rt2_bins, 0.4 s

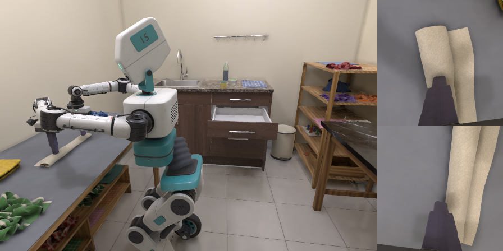R 527 -111 841, 0 0 -100, 100 -3 0, 0. L 561 98 822, 0 0 -100, 100 -4 0, 0. Base. Camera -286 1062 1351, 13 -93 -35, -99 -13 -2

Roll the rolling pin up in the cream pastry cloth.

0 127 128 106 128 128 128 255 128 128 128 128 128 128 254 128 128 128
